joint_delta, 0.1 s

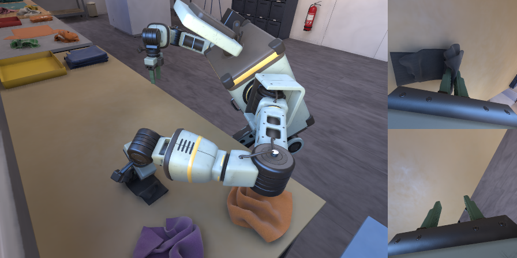R joints 134 45 -79 113 102 -103 -84, 469 -200 134, 1 0 -100, -45 -89 -1, 54. L joints 131 70 -93 98 -70 66 54, 564 344 68, 26 -45 -85, 43 -74 52, 9. Torso joints 282. Base. Camera 461 872 626, -14 -78 -61, -98 17 0

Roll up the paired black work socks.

L458523517506554421446495 B500500500
